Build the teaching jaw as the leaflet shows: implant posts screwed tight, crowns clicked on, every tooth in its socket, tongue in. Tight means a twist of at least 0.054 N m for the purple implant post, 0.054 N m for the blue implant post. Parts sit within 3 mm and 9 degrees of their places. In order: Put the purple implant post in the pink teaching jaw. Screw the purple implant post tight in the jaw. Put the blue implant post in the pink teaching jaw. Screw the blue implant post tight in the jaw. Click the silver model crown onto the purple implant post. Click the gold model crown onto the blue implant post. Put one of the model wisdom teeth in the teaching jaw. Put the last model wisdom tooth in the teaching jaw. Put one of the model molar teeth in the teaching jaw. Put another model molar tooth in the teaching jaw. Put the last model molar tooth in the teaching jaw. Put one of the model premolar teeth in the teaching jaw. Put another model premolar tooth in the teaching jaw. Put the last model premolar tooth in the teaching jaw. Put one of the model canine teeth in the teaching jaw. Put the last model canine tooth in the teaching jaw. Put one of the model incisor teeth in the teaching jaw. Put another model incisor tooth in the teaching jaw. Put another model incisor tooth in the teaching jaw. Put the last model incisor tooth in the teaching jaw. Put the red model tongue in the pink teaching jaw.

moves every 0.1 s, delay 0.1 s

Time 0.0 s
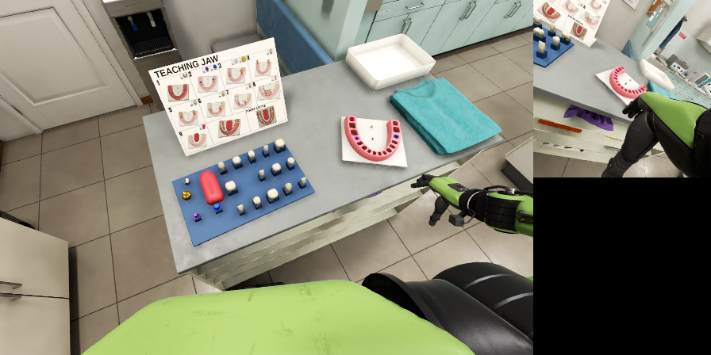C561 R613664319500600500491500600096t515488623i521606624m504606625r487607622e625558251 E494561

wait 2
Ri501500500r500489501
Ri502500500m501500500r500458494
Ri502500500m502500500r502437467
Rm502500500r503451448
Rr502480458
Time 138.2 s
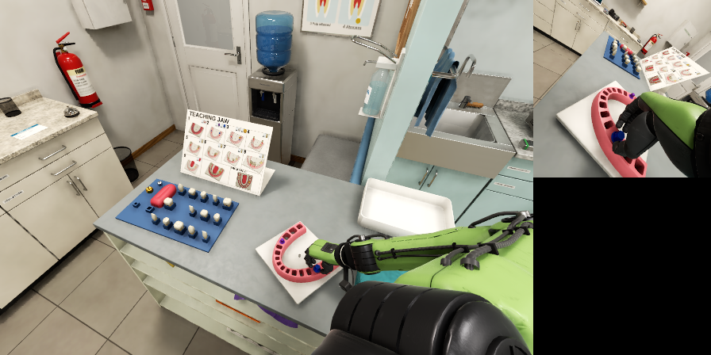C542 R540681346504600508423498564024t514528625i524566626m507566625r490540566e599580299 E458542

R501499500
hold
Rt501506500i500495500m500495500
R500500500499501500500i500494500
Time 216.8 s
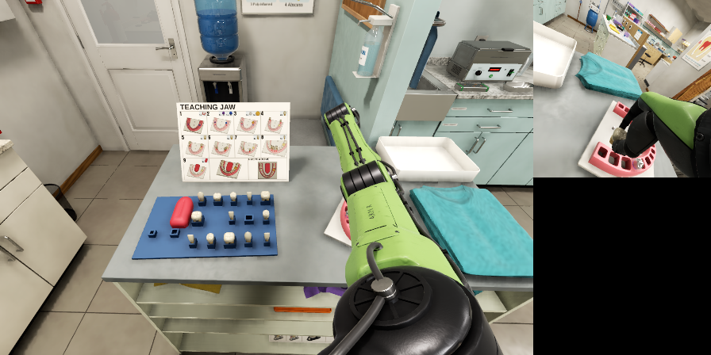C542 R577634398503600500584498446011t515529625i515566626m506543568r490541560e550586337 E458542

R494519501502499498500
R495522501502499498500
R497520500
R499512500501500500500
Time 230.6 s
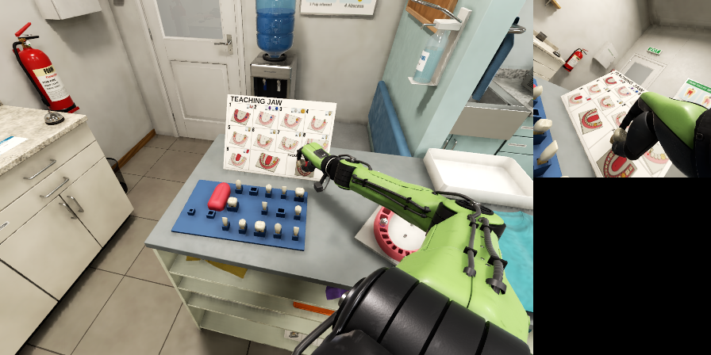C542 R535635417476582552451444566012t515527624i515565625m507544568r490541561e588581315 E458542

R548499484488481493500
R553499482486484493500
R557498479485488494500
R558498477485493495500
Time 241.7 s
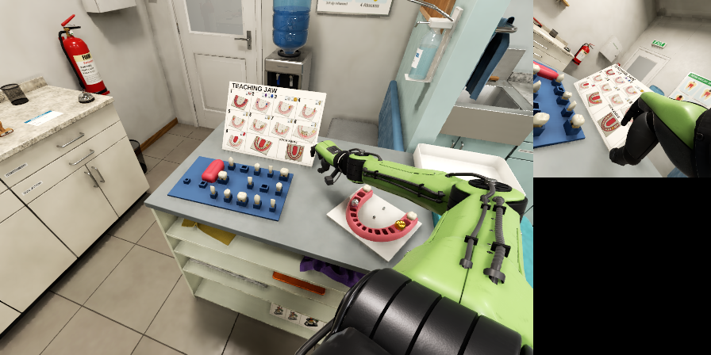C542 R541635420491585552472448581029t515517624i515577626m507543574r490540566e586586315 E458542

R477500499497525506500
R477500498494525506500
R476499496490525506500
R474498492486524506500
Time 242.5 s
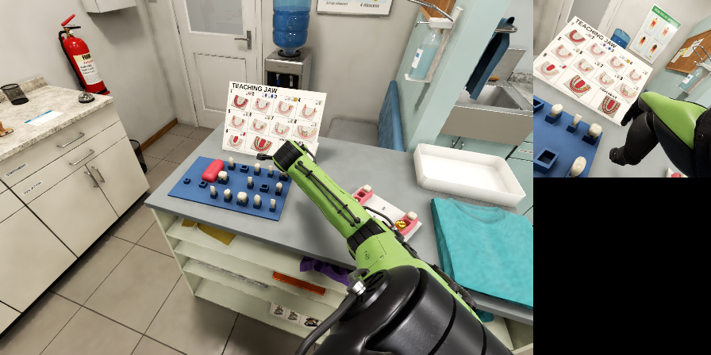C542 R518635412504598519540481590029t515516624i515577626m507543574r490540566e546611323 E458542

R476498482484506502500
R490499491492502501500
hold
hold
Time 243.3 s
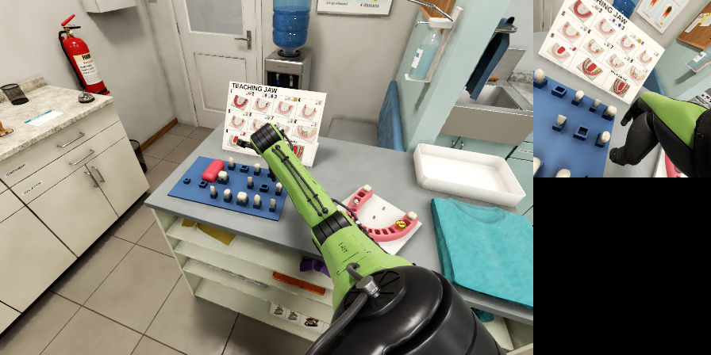C542 R509635405501600499547500588029t515517624i515577626m507543574r490540566e537611326 E458542

B495500528
R499500499 B493500544
R498499499 B492500551
B493500549
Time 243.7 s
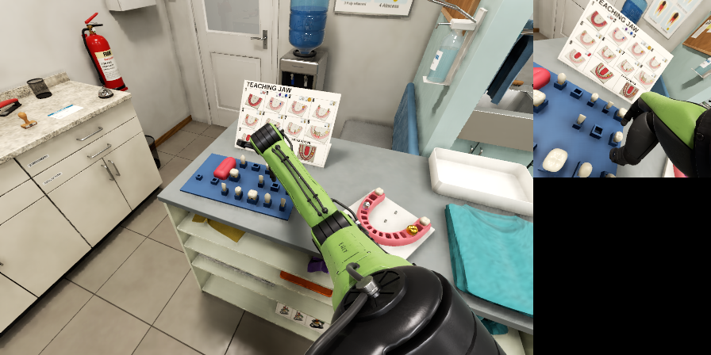C542 R509635405501600499547500588029t515517624i515577626m507543574r490540566e537611325 E458542

B494500537
B497500518
hold
R501500500
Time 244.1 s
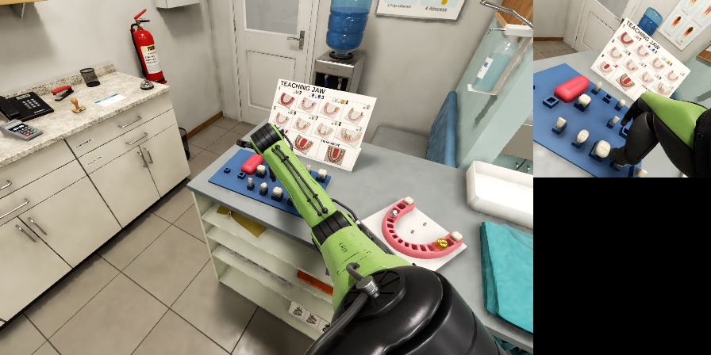C542 R509635406501600499547500588029t515516624i515577626m507543574r490540566e537611326 E458542

hold
hold
R499517498
R499534497501499502500
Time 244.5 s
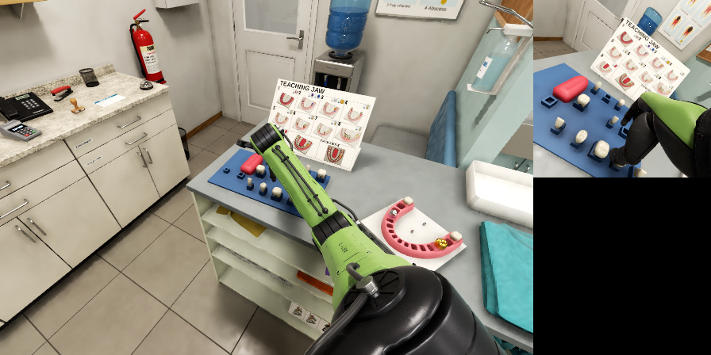C542 R509635405501600499547500588029t515516624i515577626m507543574r490540566e537611325 E458542

R500539498
R501534500501500502500
R500527499501500502500
R499518499501500502500
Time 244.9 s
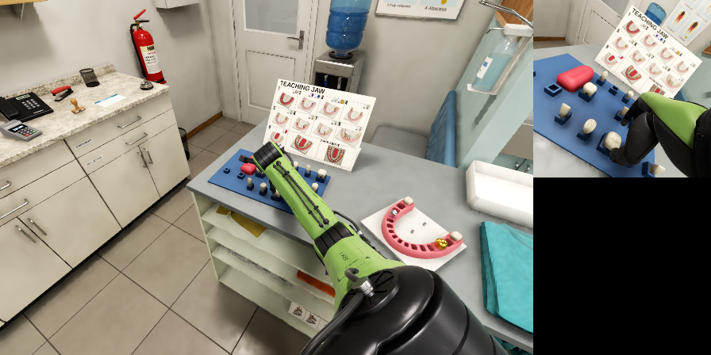C542 R509650405499600500546500589029t515516624i515577626m507543574r490540566e538615321 E458542

R500509500
R500503500
hold
hold
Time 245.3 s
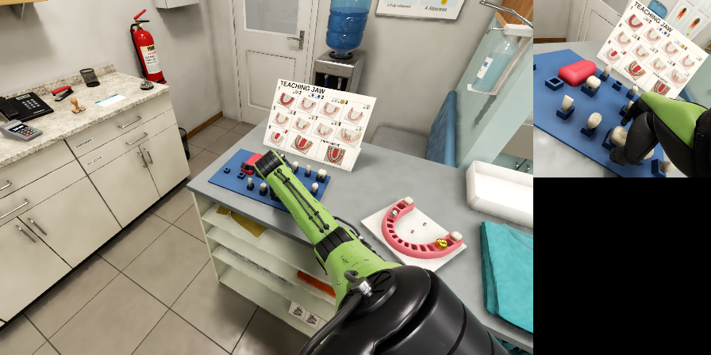C542 R509655405497600501546500589029t515516624i515577626m507543574r490540566e539617319 E458542

R500499500
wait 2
Rt500505500i500495500
hold
Rt500505500i500495500
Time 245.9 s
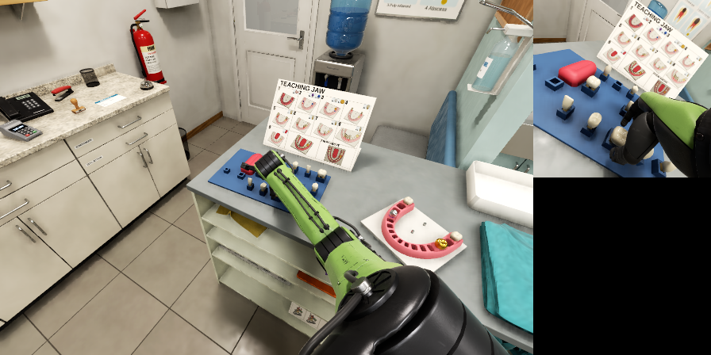C542 R509655405497600501546500589024t515520624i515574626m507543574r490540566e539617319 E458542

Rt500504500i500494500
Rt500504500i500494500
Rt500504500i500494500
Rt500504500i500494500
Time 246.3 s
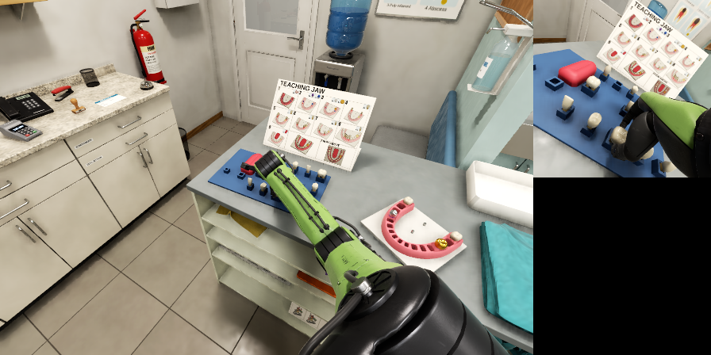C542 R509655405497600501546500589017t515524624i515568626m507543574r490540566e539617319 E458542

Rt500501500i500498500
Rt500504499i500495498m500500499r500500499
Ri501495498m500500497r500500497
R500498500t501506499i501494499
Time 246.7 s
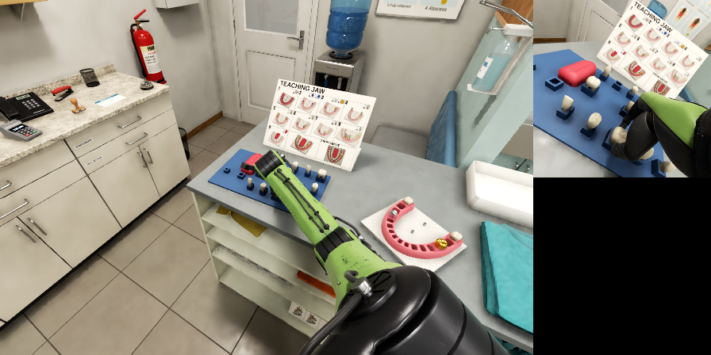C542 R509655405497600501546500589016t515524624i515566625m507544573r490540565e539617319 E458542

R500494500m500500497r500500497
R499490500500500499500t500506499m500500497r500501498
R499490500r500501498
R500490500
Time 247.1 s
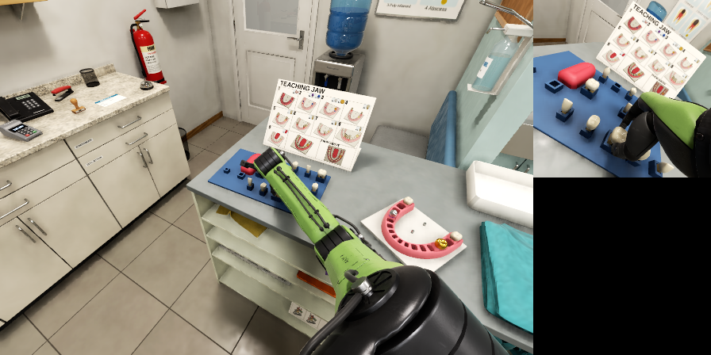C542 R509652405498600501546500589015t515525624i515566626m507544569r490541562e539616320 E458542

R500490500500500499500
R500486499499500499500
R500480499499500498500
R499472500499500498500
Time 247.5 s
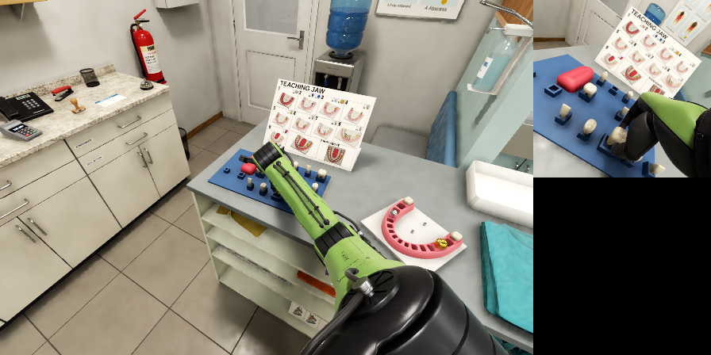C542 R509647405499600500546500589015t515525624i515566626m507544569r490541561e538615321 E458542

R499465500499500498500
R500471500
R500486500
hold
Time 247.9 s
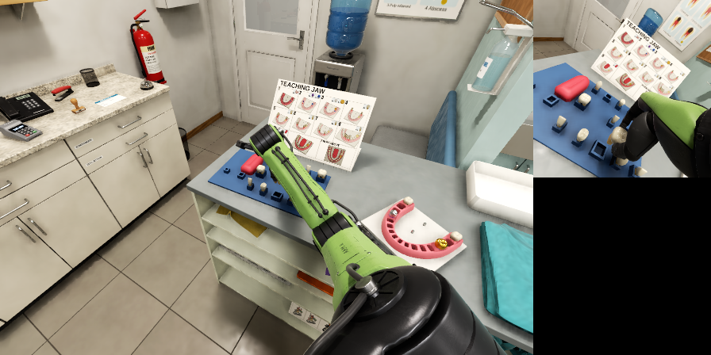C542 R509635405502600500546500589015t515525624i515566626m507544569r490541561e537611325 E458542

R501500500
R500500500
hold
R502500500500502500500
R518500501498513501500
R536500503496526502500
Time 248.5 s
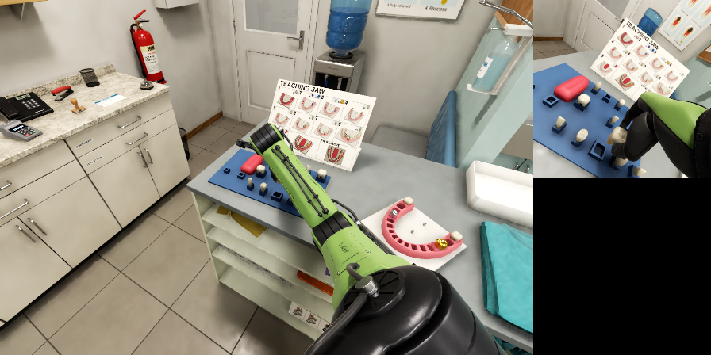C542 R510634405502600499547500588015t515525624i515566626m507544569r490541561e537611325 E458542

R548500504496534502500
R553500502496538501500
R556500498497539500500
R556499496498539499500
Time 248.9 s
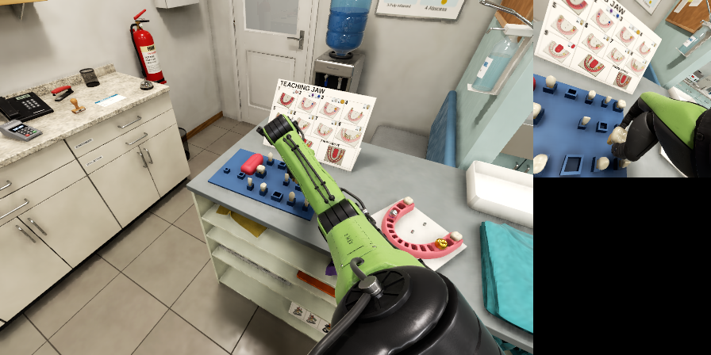C542 R531635406497600493586506550015t515525624i515566626m507544569r490541561e542602331 E458542

R556499494500540498500
R556499492501540497500
R555500491501538496500
R553500489502537496500
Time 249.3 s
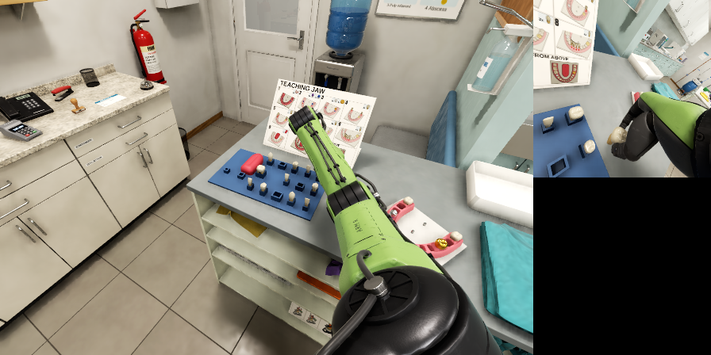C542 R555635404496600495600504493015t515525624i515566626m507544569r490541561e546593335 E458542

R545499488503532496500
R535499489502526496500
R519500492501514498500
R506500497500505499500
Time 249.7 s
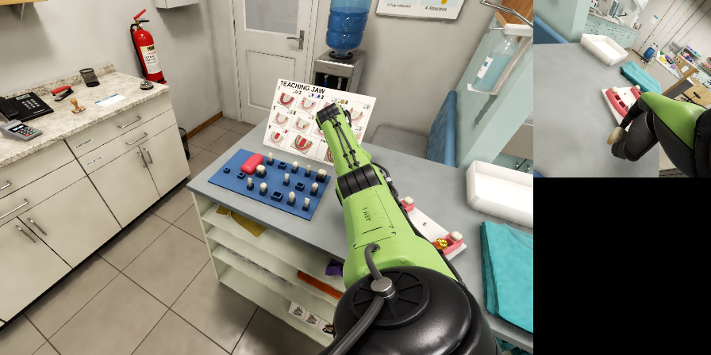C542 R573634399499600500587500451015t515525624i515566626m507544569r490541561e549587338 E458542

Rt501506499
R499499500
hold
B508500501
